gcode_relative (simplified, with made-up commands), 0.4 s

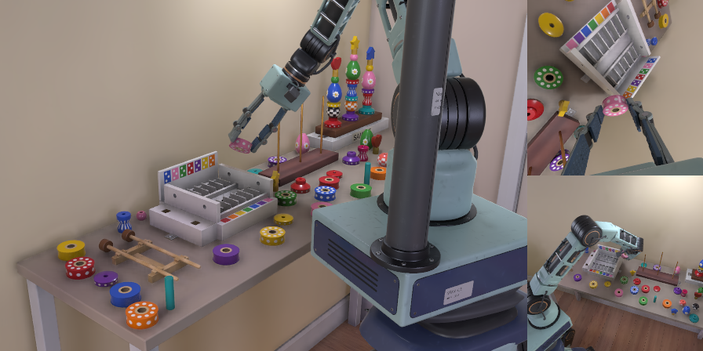R 635 9 147, 30 51 -81, 4 84 54, 51. Base. Camera -613 630 591, 82 -44 -36, -47 -88 1

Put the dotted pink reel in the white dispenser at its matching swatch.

G91 G1 X-32.5 Y16.3 Z5.1 A6.9 B13.3 C-6.4 S46.0
